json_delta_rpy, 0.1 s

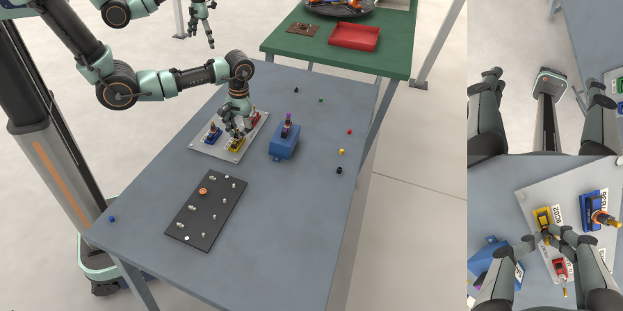R 489 -234 886, -1 0 -100, -51 86 0, 9, tips 0 -13 146, 12 13 147, -12 12 147. L 509 258 994, 0 0 -100, 31 -95 0, 126, tips 0 75 145, 12 -74 147, -12 -74 147. Base. Camera 231 -929 1512, 23 67 -70, 94 -33 0

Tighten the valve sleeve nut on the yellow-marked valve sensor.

{"right": {"position": {"x": -0.6, "y": 0.4, "z": 0.0}, "rotation": {"roll": 0.0, "pitch": 0.0, "yaw": 0.4}, "grip": 0.00, "thumb": {"thumb_x": 0.0, "thumb_y": 2.8, "thumb_z": 0.1}, "index": {"index_x": 0.0, "index_y": -2.7, "index_z": 0.1}, "middle": {"middle_x": 0.0, "middle_y": -2.2, "middle_z": 0.0}}}
